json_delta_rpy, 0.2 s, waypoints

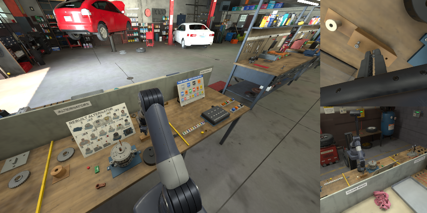R 562 -68 72, -1 -1 -100, -78 63 0, 8. Base. Camera 16 110 821, 67 -39 -63, -50 -87 0

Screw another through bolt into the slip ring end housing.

{"arm": {"position": {"x": 0.0, "y": 0.0, "z": 20.0}, "rotation": {"roll": 0.0, "pitch": -0.1, "yaw": 0.0}, "grip": 0.00}, "base": {"forward": 0.0, "left": 0.5, "turn_left": 0.0}}
